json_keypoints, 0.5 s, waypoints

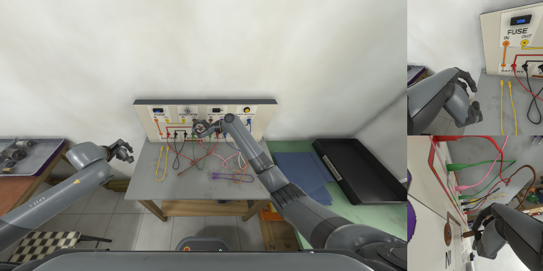R 650 58 196, 58 81 13, -46 45 -77, 0, tips 13 42 105, 25 55 110, 6 45 64, -14 43 56. L 467 331 169, 13 -36 -92, -81 -57 11, 10, tips 17 -28 108, 26 -65 109, 6 -44 75, -13 -40 67. Base. Head 0 49. Camera 123 1 699, 66 0 -75, 0 -100 0
{"right": {"points": [581.4, -38.6, 180.4, 655.0, 53.8, 204.0, 645.9, 62.8, 188.6], "thumb": [13.4, 41.5, 105.4], "index": [24.7, 55.4, 110.0], "middle": [5.6, 45.3, 63.7], "ring": [-13.6, 43.1, 56.0]}, "left": {"points": [450.7, 374.6, 279.3, 454.4, 322.5, 170.2, 478.9, 339.7, 167.0], "thumb": [17.0, -27.8, 107.6], "index": [25.6, -65.0, 108.9], "middle": [5.6, -43.9, 74.8], "ring": [-13.1, -40.4, 66.7]}, "base": [0.0, 0.0, 0.000], "head": [0.002, 0.850]}

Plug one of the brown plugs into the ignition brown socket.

{"right": {"points": [597.9, -41.1, 181.2, 671.7, 50.9, 205.6, 662.8, 60.0, 190.1], "thumb": [18.2, 47.3, 102.8], "index": [23.5, 45.0, 104.9], "middle": [5.6, 45.4, 63.6], "ring": [-13.5, 43.2, 56.9]}, "left": {"points": [454.1, 374.0, 277.9, 457.4, 322.0, 168.8, 481.9, 339.2, 165.5], "thumb": [16.8, -27.5, 107.7], "index": [25.4, -65.1, 108.8], "middle": [5.6, -44.0, 74.1], "ring": [-13.2, -40.5, 67.0]}, "base": [0.1, 0.0, -0.001], "head": [0.004, 0.851]}
